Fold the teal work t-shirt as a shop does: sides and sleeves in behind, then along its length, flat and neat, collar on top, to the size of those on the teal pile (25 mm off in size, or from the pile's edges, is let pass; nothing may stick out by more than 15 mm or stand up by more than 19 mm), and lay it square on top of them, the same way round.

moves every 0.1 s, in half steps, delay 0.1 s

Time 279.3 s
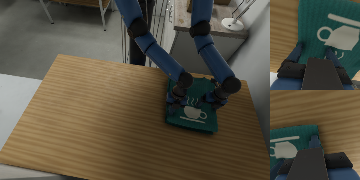C559 R553683325494596472402500519000e504605398 L605684335500600500402500519083e585613412

hold
hold
hold
R500498500 L500500500
R500492500 L500494500
R500484500 L500486500
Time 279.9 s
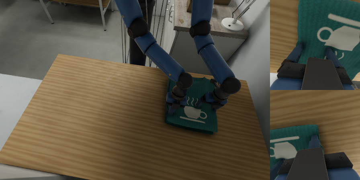C559 R553683325495596472402500519000e504605398 L605684335500600500402500519083e585613411

R500478500 L500478500
R500472500 L498470502
R500468500 L498468502
R500470500 L500470500
R500476500 L500476500
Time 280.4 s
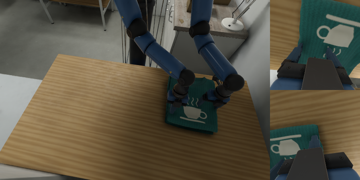C559 R553677325495596472402500519000e503607400 L605678335500600500402500519083e584614412

R500486500 L500486500
hold
hold
R505498526504500499500 L504496516
R511494553508500497500 L508494533
